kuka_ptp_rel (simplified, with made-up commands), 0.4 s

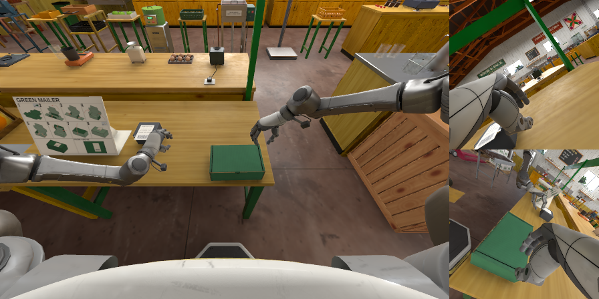R joints 84 63 -111 92 -32 38 99, 578 -173 953, -6 1 -100, 7 100 1, 36, tips 15 26 134, 25 77 135, 6 79 135, -11 79 131. L joints 54 71 -105 111 -45 -59 139, 616 274 912, 62 -12 -78, -78 4 -63, 27, tips 15 -28 134, 25 -71 135, 7 -72 135, -12 -73 131. Torso joints 771. Base. Head 0 52. Camera 130 0 1463, 62 0 -78, 0 -100 0

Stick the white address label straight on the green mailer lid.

R: PTP_REL {A1 -0.46, A2 -0.03, A3 -0.03, A4 0.06, A5 -0.04, A6 -0.37, A7 -0.33}
R: GRIP(39.2)
R: SET_index({index_x 0.0, index_y -0.3, index_z 1.0})
L: PTP_REL {A1 -8.71, A2 2.11, A3 0.87, A4 -10.90, A5 -17.17, A6 -12.58, A7 13.64}
L: GRIP(24.0)
L: SET_thumb({thumb_x 0.9, thumb_y -1.5, thumb_z 0.9})
L: SET_index({index_x -0.2, index_y 0.4, index_z -0.4})
L: SET_middle({middle_x 0.0, middle_y -0.8, middle_z 0.9})
